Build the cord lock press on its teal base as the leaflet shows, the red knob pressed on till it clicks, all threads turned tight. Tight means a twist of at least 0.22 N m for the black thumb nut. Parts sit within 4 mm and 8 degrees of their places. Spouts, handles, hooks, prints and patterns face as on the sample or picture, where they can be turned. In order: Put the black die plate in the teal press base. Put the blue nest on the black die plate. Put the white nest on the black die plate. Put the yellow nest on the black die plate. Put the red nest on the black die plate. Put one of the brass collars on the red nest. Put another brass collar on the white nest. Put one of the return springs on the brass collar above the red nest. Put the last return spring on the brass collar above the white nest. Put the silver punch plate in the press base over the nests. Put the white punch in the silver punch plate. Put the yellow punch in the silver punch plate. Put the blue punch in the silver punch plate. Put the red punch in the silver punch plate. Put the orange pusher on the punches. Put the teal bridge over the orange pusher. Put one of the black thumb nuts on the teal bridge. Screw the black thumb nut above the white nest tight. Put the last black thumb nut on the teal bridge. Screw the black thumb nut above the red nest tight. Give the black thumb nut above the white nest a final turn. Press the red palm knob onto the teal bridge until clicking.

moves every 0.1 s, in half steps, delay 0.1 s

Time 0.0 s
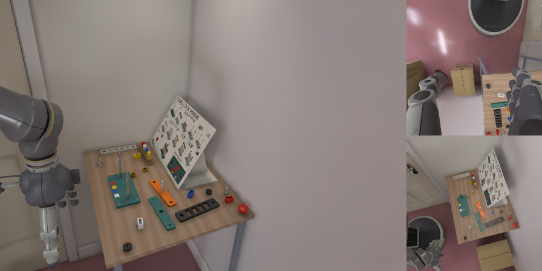C528 R426628361500600500467500594152t500408676i530590678m500590678r470590678e330536370

hold
R500496500
R500486500e500486500
R500474500e500472500
R500464500e500462500
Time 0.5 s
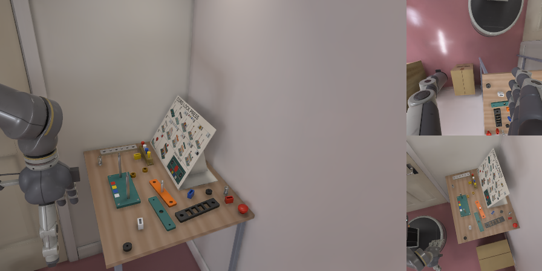C528 R426625361500600500467500594152t500408676i530590678m500590678r470590678e330535370

R499454502e500460500
R500450500e497458501
R500452500e500458500
R500458500e500458500
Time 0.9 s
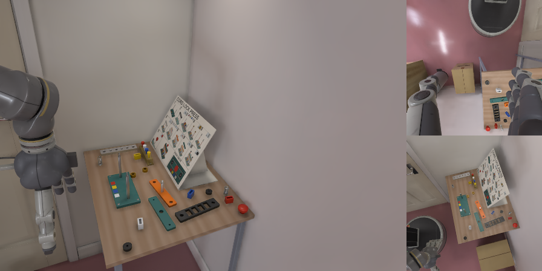C528 R426615361500600500467500594152t500408676i530590678m500590678r470590678e329526370

R500460500e500458500
R500460500e500458500
R500456500e500458500
R500458500e500460500
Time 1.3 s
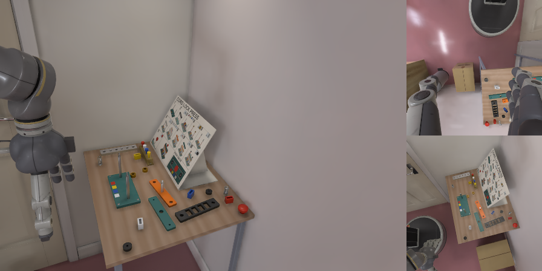C528 R426606361500600500467500594152t500408676i530590678m500590678r470590678e329517370

R500460500e500460500
R500462500e500460500
R500462500e500460500
R500462500e500460500
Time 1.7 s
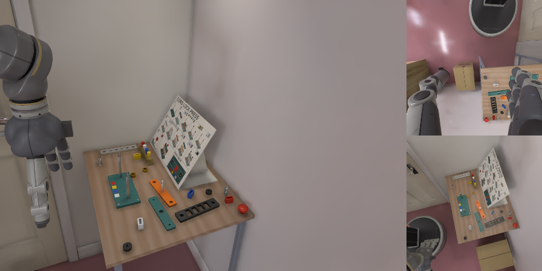C528 R426597361500600500467500594152t500408676i530590678m500590678r470590678e329508370

R500462500e500460500
R500470500e503460499
R500482500e503472499
hold
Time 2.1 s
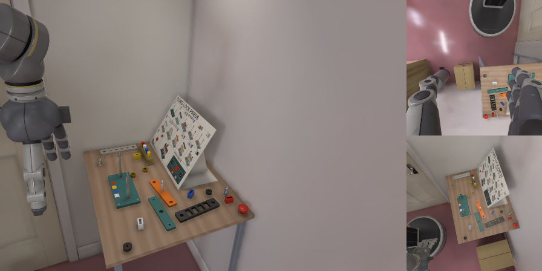C528 R426590361500600500467500594152t500408676i530590678m500590678r470590678e330499370

hold
hold
hold
hold
B502500502
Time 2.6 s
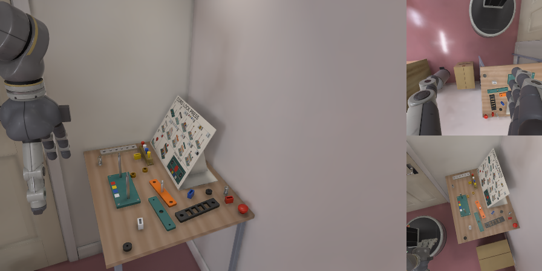C528 R426589361500600500467500594152t500408676i530590678m500590678r470590678e330498370

B508500510
B517500522
B527501535
R502502505 B537502547
